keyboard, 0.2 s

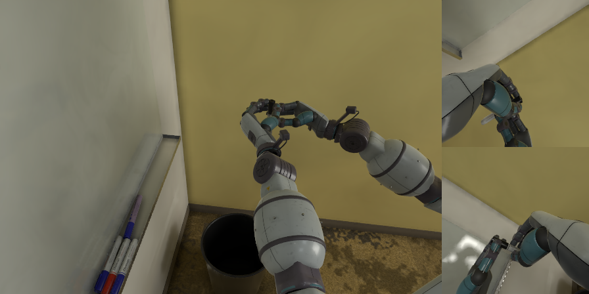R 166 592 846, -98 1 -22, -22 0 98, 10, tips 17 42 152, 30 71 154, 5 73 154. L 150 542 832, 52 -5 85, 86 2 -52, 12, tips 24 -43 153, 29 -76 154, 6 -75 154. Camera 1427, 0 64 76, 100 0 0

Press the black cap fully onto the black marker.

R> x10 L> a1 r5 x12
